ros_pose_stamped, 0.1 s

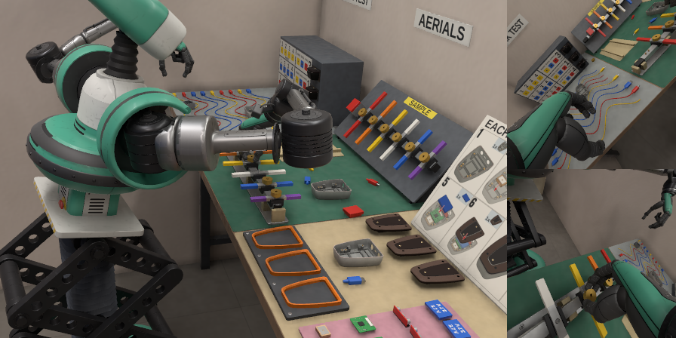R 417 2 73, -1 1 -100, -33 94 1, 15, tips 14 33 124, 23 61 124, 6 65 125, -10 43 56, -22 42 51. L 398 500 173, 0 1 -100, -90 43 0, 50, tips 15 -14 125, 24 -79 125, 7 -80 125, -10 -40 66, -21 -39 59. Base. Camera -245 -1181 670, 45 79 -42, 88 -48 4
right_pose: {position: {x: 0.4168, y: 0.0024, z: 0.0730}, orientation: {x: 0.168, y: -0.986, z: -0.004, w: 0.004}}
right_gripper: {position: 0.0153}
right_thumb: {thumb_x: 0.0139, thumb_y: 0.0328, thumb_z: 0.1236}
right_index: {index_x: 0.0232, index_y: 0.0610, index_z: 0.1241}
right_middle: {middle_x: 0.0062, middle_y: 0.0653, middle_z: 0.1246}
right_ring: {ring_x: -0.0104, ring_y: 0.0425, ring_z: 0.0562}
right_little: {little_x: -0.0218, little_y: 0.0417, little_z: 0.0509}
left_pose: {position: {x: 0.3983, y: 0.4995, z: 0.1731}, orientation: {x: -0.534, y: 0.845, z: 0.003, w: 0.002}}
left_gripper: {position: 0.0502}
left_thumb: {thumb_x: 0.0151, thumb_y: -0.0143, thumb_z: 0.1246}
left_index: {index_x: 0.0236, index_y: -0.0793, index_z: 0.1252}
left_middle: {middle_x: 0.0065, middle_y: -0.0797, middle_z: 0.1254}
left_ring: {ring_x: -0.0096, ring_y: -0.0402, ring_z: 0.0657}
left_little: {little_x: -0.0215, little_y: -0.0389, little_z: 0.0595}
base: {forward: 0.0000, left: 0.0000, turn_left: 0.000}

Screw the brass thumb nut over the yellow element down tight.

right_pose: {position: {x: 0.4193, y: 0.0031, z: 0.0736}, orientation: {x: 0.138, y: -0.990, z: 0.002, w: 0.001}}
right_gripper: {position: 0.0004}
right_thumb: {thumb_x: 0.0217, thumb_y: 0.0639, thumb_z: 0.1095}
right_index: {index_x: 0.0214, index_y: 0.0492, index_z: 0.1193}
right_middle: {middle_x: 0.0054, middle_y: 0.0488, middle_z: 0.1175}
right_ring: {ring_x: -0.0107, ring_y: 0.0428, ring_z: 0.0558}
right_little: {little_x: -0.0211, little_y: 0.0409, little_z: 0.0514}
left_pose: {position: {x: 0.3986, y: 0.4996, z: 0.1728}, orientation: {x: -0.534, y: 0.845, z: 0.003, w: 0.001}}
left_gripper: {position: 0.0499}
left_thumb: {thumb_x: 0.0151, thumb_y: -0.0138, thumb_z: 0.1246}
left_middle: {middle_x: 0.0066, middle_y: -0.0797, middle_z: 0.1254}
left_ring: {ring_x: -0.0097, ring_y: -0.0402, ring_z: 0.0657}
left_little: {little_x: -0.0213, little_y: -0.0389, little_z: 0.0595}
base: {forward: 0.0000, left: 0.0001, turn_left: 0.000}
